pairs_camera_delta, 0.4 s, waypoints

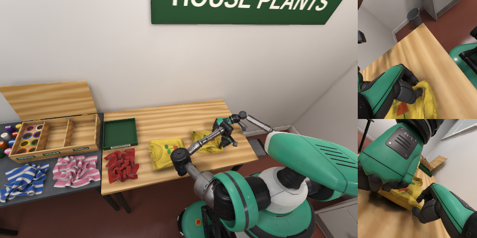R 260 90 1186, -43 62 66, -88 -15 -44, 0, tips 16 38 122, 16 58 124, 7 45 63, -10 43 56, -22 42 51. L 285 190 1111, -42 67 62, -84 -2 -55, 0, tips 16 -38 122, 16 -58 124, 6 -45 63, -10 -43 56, -22 -42 51. Base. Camera 971, 10 -64 -76

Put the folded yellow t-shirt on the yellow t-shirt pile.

R: position x=-48 y=-80 z=-130 rotation rx=+0.0 ry=+0.0 rz=+0.1 grip=+1 thumb thumb_x=+0 thumb_y=+7 thumb_z=-2 index index_x=+1 index_y=-9 index_z=-3 middle middle_x=+0 middle_y=+0 middle_z=+1 ring ring_x=+0 ring_y=+0 ring_z=+0 little little_x=+1 little_y=-1 little_z=+1 | L: position x=-43 y=-79 z=-130 rotation rx=+0.0 ry=+0.0 rz=+0.0 thumb thumb_x=+0 thumb_y=-8 thumb_z=-3 index index_x=+1 index_y=+8 index_z=-3 middle middle_x=+0 middle_y=+0 middle_z=+0 ring ring_x=+0 ring_y=+0 ring_z=+0 little little_x=+1 little_y=+0 little_z=+0 | base forward=+0 left=+0 turn_left=+0.0
